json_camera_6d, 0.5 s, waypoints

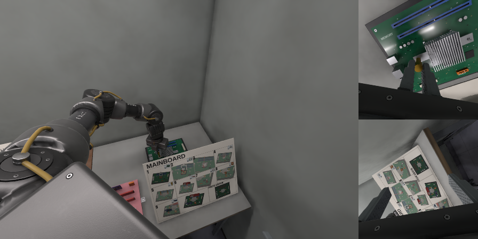R 262 417 497, -6 -22 97, -16 97 21, 110. L -116 190 901, 0 73 68, 95 22 -23, 14. Base. Head 34 43. Camera 1624, 0 -73 -69
{"right": {"position": [0.262, 0.417, 0.497], "rotation": [0.986, 0.139, 0.092, -0.156, 0.966, 0.208], "gripper": 0.110}, "left": {"position": [-0.116, 0.190, 0.901], "rotation": [0.317, -0.649, 0.692, 0.948, 0.218, -0.231], "gripper": 0.014}, "base": [0.000, 0.000, 0.000], "head": [0.602, 0.758]}

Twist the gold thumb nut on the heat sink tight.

{"right": {"position": [0.262, 0.416, 0.498], "rotation": [0.986, 0.139, 0.092, -0.156, 0.966, 0.207], "gripper": 0.110}, "left": {"position": [-0.116, 0.191, 0.904], "rotation": [0.997, -0.054, 0.054, 0.076, 0.682, -0.727], "gripper": 0.000}, "base": [0.000, 0.000, 0.000], "head": [0.601, 0.758]}
